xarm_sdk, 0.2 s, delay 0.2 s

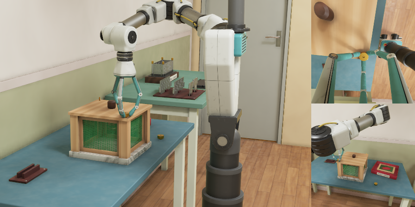R 401 -113 959, 0 0 -100, -88 47 0, 22, tips 0 -16 198, 17 8 199, -14 9 199. Base. Camera -210 1549 1407, 28 -93 -22, -96 -29 2
arm.set_servo_cartesian([401.3, -113.5, 958.9, -179.9, -0.1, -117.8])
arm.set_gripper_position(105)
arm.move_thumb(0.0, -16.2, 197.9)
arm.move_index(17.3, 8.2, 199.0)
arm.move_middle(-13.5, 9.2, 198.5)
base.move(0.0, 0.0, 0.0)

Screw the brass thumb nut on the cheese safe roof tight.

arm.set_servo_cartesian([401.0, -113.6, 960.3, -179.9, 0.0, -117.2])
arm.set_gripper_position(71)
arm.move_index(16.6, 8.0, 199.1)
arm.move_middle(-13.4, 8.7, 198.6)
base.move(0.0, 0.1, 0.0)
